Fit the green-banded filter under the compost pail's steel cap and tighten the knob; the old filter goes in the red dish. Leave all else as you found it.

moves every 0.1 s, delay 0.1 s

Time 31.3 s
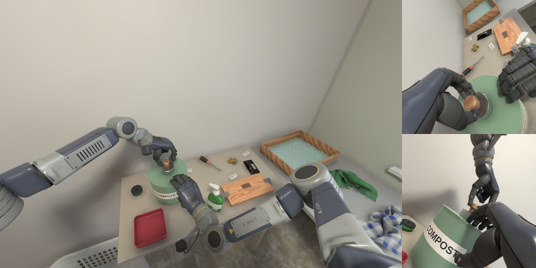C536 R477636344453559566465419547062t515508625i521586626m504586625r488586622l473588609e575587313 L465617364500600500426500433023t515472624i523434625m506433625r490460560l479459555e398570287

L500498499500462500500t502481494i499510497m500511496l500500498e500479500
L500498500500462499500r500499498l500499498
R500510499 L501498500500460499500
L501498500500457500500e522483516
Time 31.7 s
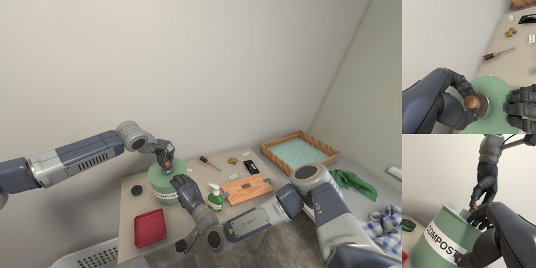C536 R477637344453559566465419547062t515508625i521586626m504586625r488586622l473588609e575587313 L465618364500600500474500403022t515471624i524434625m507433625r490459557l478459552e397561287

L501498500500454500500r499499499l500499499
L500498500500450500500e537490523
L500498500500446500500
Ri500492500 L500497500500444500500r500498499e552500525
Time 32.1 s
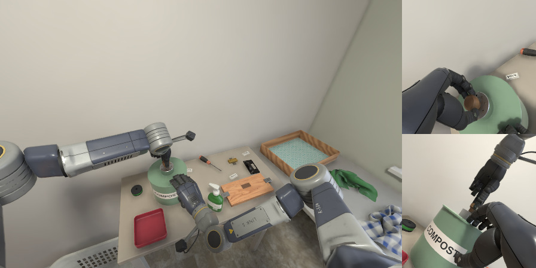C536 R477636344453558566466419547062t515508625i521586625m504586625r488586622l473588609e575587313 L465617364500600500543500410022t515472624i524435625m507433625r490458556l478458551e409555295

L500498500499444500500
L500497499499444500500
L500497499499445500500e555511513
Rm500483498 L500498499499449500500
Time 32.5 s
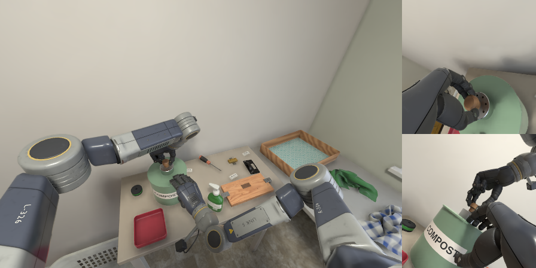C536 R476636344453558566466419547062t515508625i521586626m504586625r488586622l473588609e575587313 L465617364500600501596500472022t515472624i524435625m507433625r490457555l478458551e430558304

L500497498500459500500
L500496497500478500500
L500496498
L499496499
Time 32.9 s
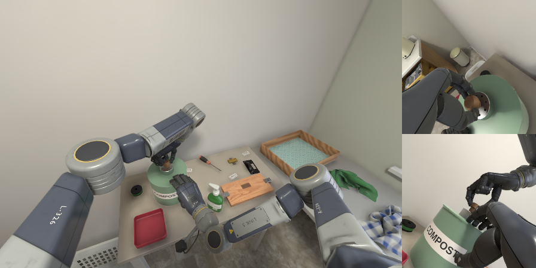C536 R476636344452558566466419547062t515508625i521586626m504586625r488586622l473588609e575587313 L465617364500600501598500520022t516472624i524435625m507434625r490457555l478458551e447562306

R500509499
Ri499492499m500483497
L499497499500500500500
Rm500482497
Ri500492500 L500494499
L500493500
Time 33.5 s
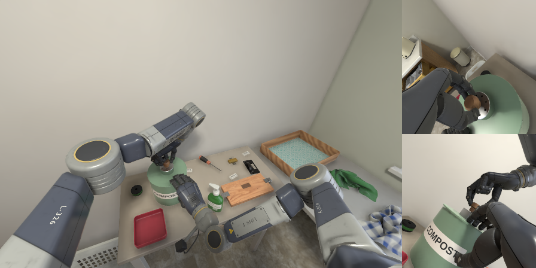C536 R476636344452558566465419547062t515508625i521585625m504586625r488586622l473588609e575587313 L465616364500600500598500520022t516472624i524435625m507434625r490457555l478458551e447562306

L499494500
hold
hold
L498498500
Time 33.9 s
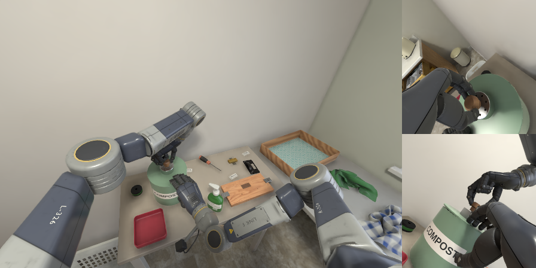C536 R476636344452558566465419547062t515508625i521585625m504586625r488586622l473588609e575587313 L465616364500600500598500520023t516472624i524435625m507434625r490457555l478458551e448561306

L499501500
L499503500
Rm501482497 L499503499
hold
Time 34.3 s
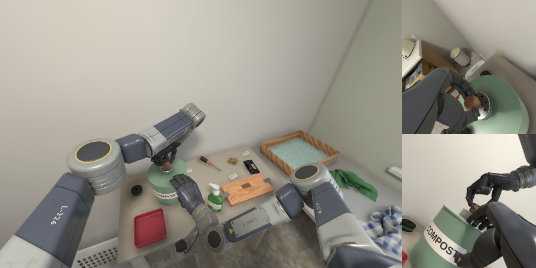C536 R477636344453559566465419547062t515508625i521585625m504585625r488586622l473588609e575587313 L465617364500600500598500520022t516472624i524435625m507434625r490457555l478458551e448562306

hold
hold
Ri500493501
L499500499
hold
Ri500493500
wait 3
Rm500483498
hold
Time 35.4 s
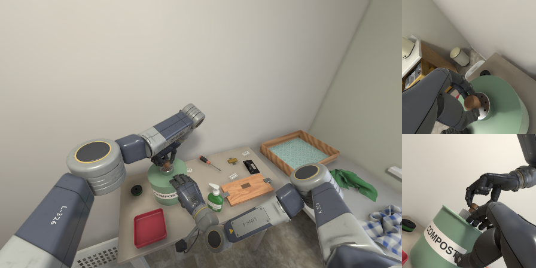C536 R477636344452559566466419547062t515508625i521585626m504585625r488586622l473588609e575587313 L465617364500600500598500520022t516472624i524435625m507434625r490457555l478458551e447562306

Lt502481494i499509498m499509497
Ri499493499m499483497 L500500499500501500500t501491498i499504499m499505499
L500499499500503500500t500501500i499500500m501500500
L500499499500515500500t500502500i500499500m501498500
L500500499500531500500t499503500i500497500m501497500
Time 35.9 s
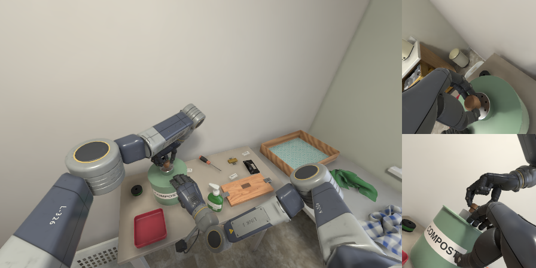C536 R476636344452559566465419547061t515508625i520585625m503585625r488586622l473588609e575587313 L465617364500600500599500515025t517473624i523434625m507433625r490457555l478458551e447562306

Ri500494500m501484498 L499500500500543500500t499503500i500497500m500496500e456490494
L499500500500550500500
L499500499500554500500m500499500e449488486
L500501499500555500500t500501500r500501502l500500502
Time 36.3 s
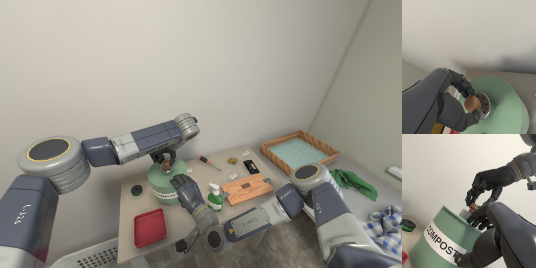C536 R477636344453559566465419547061t515508625i521585625m504585625r488586622l473588609e575587313 L465617364500600500581500441032t516476624i524430625m507429625r490457555l478458551e424557302

Ri500494500 L500500499500555500500t499501500i500499500m499500500r500502506l501502505e452495479
L500500499499555500500r500502504l501503506
Rm500484497 L500500500500552499500i500499500r500502506l500501503e460505476
L500500500500547499500i500499500r500501505l500500502e468503478
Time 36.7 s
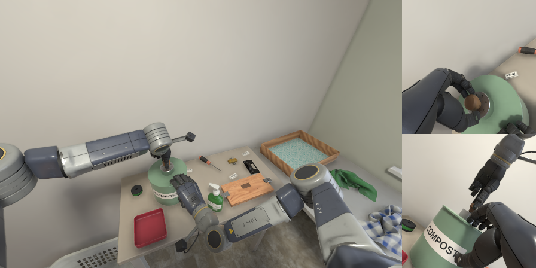C536 R477636344453559566466419547061t515508625i521585625m504585625r488586622l473588609e575587313 L465617364499600500521500402033t515477624i524430625m506429625r490459560l478460556e408556295

Ri501495500 L500500500500544499500r500501505l500500502e477506483
Rm501485498 L501500501500541499500r500500502
L500500501500539499500r500500501
L500501500500538500500l501500501
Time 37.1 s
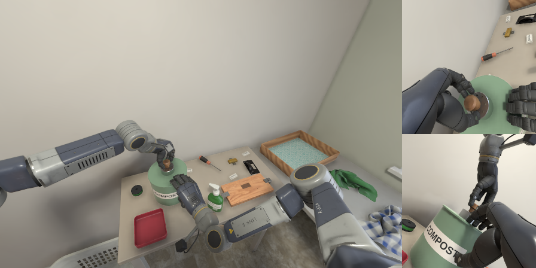C536 R477636344453559566465419547062t515508625i521585625m504585625r488586622l473588609e575587313 L465618364500600500458500409033t515477624i524429625m506429625r490460565l478460558e397560287

L499501500500539500500
L500500500500541500500
L500500500500532500500l500501501
L501500500501516500500
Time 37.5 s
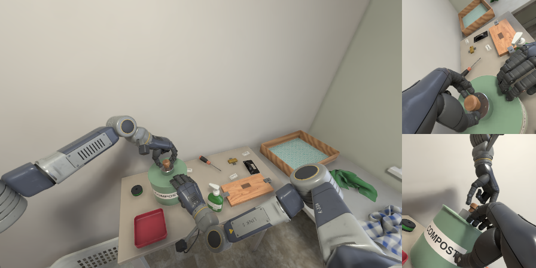C536 R477636344453559566466419547062t515508625i522585625m504585625r488586622l473588609e575588313 L465618364500600500413500451033t515477624i524429625m506429625r490460566l479460559e400572289

Ri499495501
L500500499500500500500
Lt500498500i500501500m500501500
Ri500494500 Lt500491498i500504499m500504498r500500498l501500498
R500510499 Lt500497500i500501500m500502500r500499500l501500500
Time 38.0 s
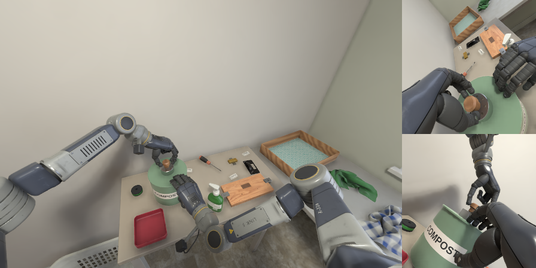C536 R477636344453559566465419547062t515508625i521586626m504586625r488586622l473588609e575588313 L465618364500600500411500454030t515475624i524430625m506430625r490460565l479461559e400573289

Lt501491498i500504499m500505499r500500498l500499498
L500500500500499500500t501487497i499506499m500506499r500500497l500500497
Ri500493499m500484497 L500500501500497500500t501491498i499504500m500504499r500500497
L501499501500495500500t500491498i500502500r500500497l501499498
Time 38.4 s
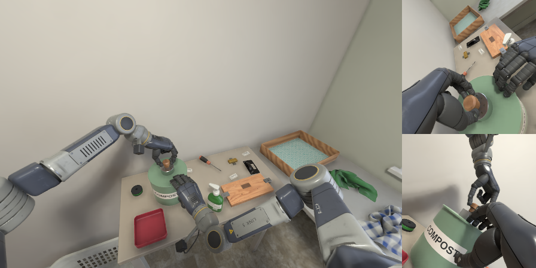C536 R477637344453558566466419547063t515508625i521586626m504586625r488586622l473588609e575588313 L465618364500600500412500453024t516472624i523434624m506433625r490460563l479461557e400573289

L500498500500493500500t500489497i500503499m500505498r500500497l501499498
L500498500500484500500t500487497i500504499m500506498l501499498
L500498500500471500500t501485495i499505498m500507497r500500497l500500498
Ri499492500m500483498 L500498500500463500500t501483495i499506499m500508497l500500498e491474494
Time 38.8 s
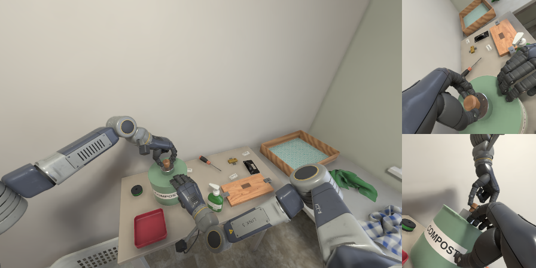C536 R477637344453559566466419547063t515508625i521586625m504586625r488586622l473588609e575588313 L465618364500600500427500431023t515472624i524434625m506432625r490460559l479460554e397570287

L500498500500461500500t501481494i499508498m499511496r500499498l500500498e497476499
L500498500500461500500r500499498l500499498
L500498500500460500500i499509498
L500498500500458500500r499499499
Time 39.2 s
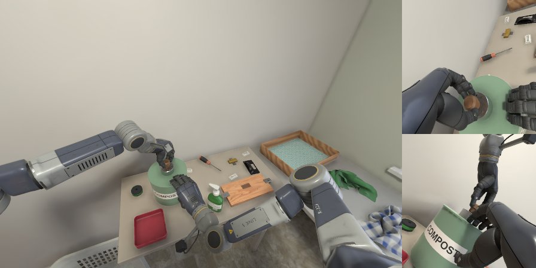C536 R477637344453559566465419547063t515508625i520586625m504586625r488586622l473588609e575588313 L465618364500600500470500405023t516471624i524434625m506433625r490459557l479459552e397563287

Ri500491501m501482498 L500498500500456500500e525487518
L500498500500451500500
Ri501491500m501482497 L500498500500447500500r500498499l500499500e543493525
L500498500500445500500
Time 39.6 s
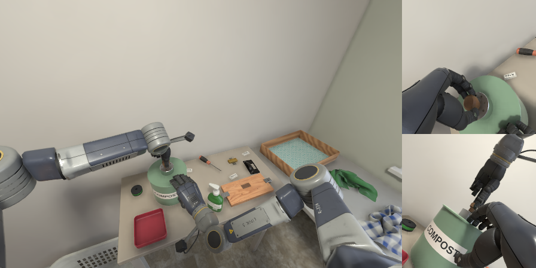C536 R477636344453559566465419547063t515508625i521586626m504586625r488586622l473588609e575588313 L465617364500600500538500408022t516471624i524434625m506433625r490458557l478459551e407558294

Ri500491500m500481497 L499498499500444500500e552502522
Ri500491500 L499498499500444500500
L499498499500446501500
L499498498499449501500
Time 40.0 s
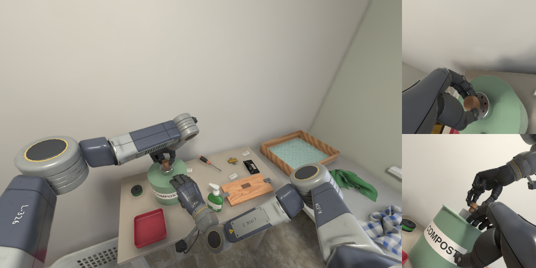C536 R477636344453558566466419547062t515508625i521586626m504586625r488586622l473588609e575588313 L465617364501600501594500467022t516471624i524434625m506433625r490457556l478458551e428559303

L499497498499455500500
L500497498500472500500
L500496498500490500500
hold
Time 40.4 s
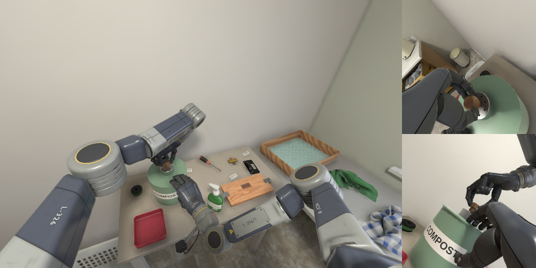C536 R477636344452558566466419547062t515508625i521585626m504586625r488586622l473588609e575588313 L465617364500600500598500520022t516471624i524434625m506433625r490457556l478458551e447563306

hold
hold
L499500499500503500500t500487496i499506498m500507497e498496500
Ri499491500 L499501499500508500500t500496499i500502499m500502499
R499509499 L499500499500522499500t500501500i500499500m500499500
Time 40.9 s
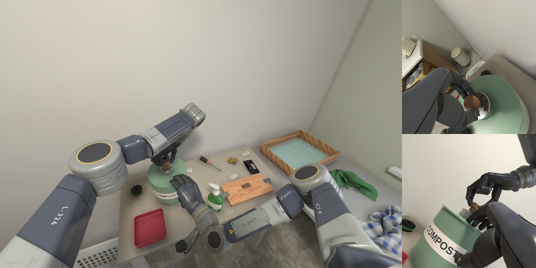C536 R477636344452558566466419547062t515508625i521585626m504586625r488586622l473588609e575588313 L465617364499600500598501520023t516471624i524434625m506433625r490457556l478458551e448563306

L498499499500537499500t499502500i500498500m500498500
R499510499i500492499 L498499499500548500500t499503500i500497500m500497500e452488493
L498501500499553500500t499502500m500497500
L498502500499555500500t499502500m500499500e448491484
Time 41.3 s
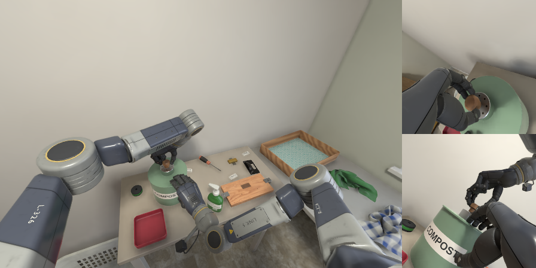C536 R477636344453558566466419547061t515508625i521585625m504585625r488586622l473588609e575588313 L465617364500600501596501471028t517474624i524431625m506431625r490457556l478458551e433560305

L499501500500555499500t499502500r500501501l500500501
L499500499500555499500e451496477
L500500499500555500500r500500503l500500502
Ri500493500 L500501500500551500500t499501500m500499500r500501503l501502504e462506476
